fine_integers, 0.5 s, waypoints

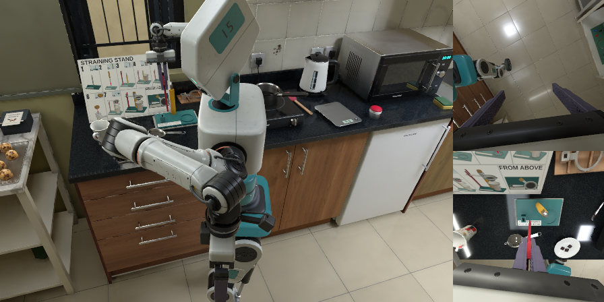R 358 -472 1115, -8 23 -97, -98 -18 3, 7. L 55 520 1172, 0 0 -100, 0 100 0, 128. Base. Camera 55 937 1850, 0 -79 -62, -100 -2 3
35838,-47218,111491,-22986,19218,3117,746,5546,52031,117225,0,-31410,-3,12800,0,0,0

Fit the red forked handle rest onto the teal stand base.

37708,-45753,111648,-24074,17343,3212,480,5530,52044,117239,-2,-31414,-6,12800,1,-3,-2
